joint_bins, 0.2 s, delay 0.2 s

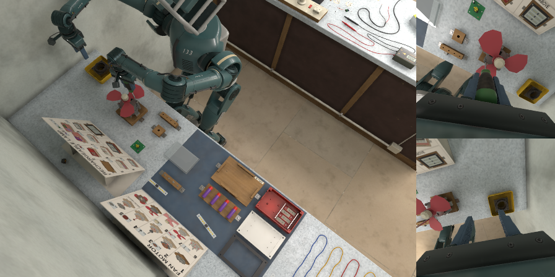R joints 123 56 -107 91 -72 100 24, 469 -325 290, 0 1 -100, 17 -98 -1, 56. L joints 121 5 -104 91 122 -80 106, 389 -52 250, 0 0 -100, 45 -89 0, 29. Torso joints 366. Base. Camera 599 780 1422, -25 -31 -92, -77 64 0

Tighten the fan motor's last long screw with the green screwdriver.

128 128 128 128 128 128 128 130 128 127 126 128 128 130 140 2 128 128 128 128
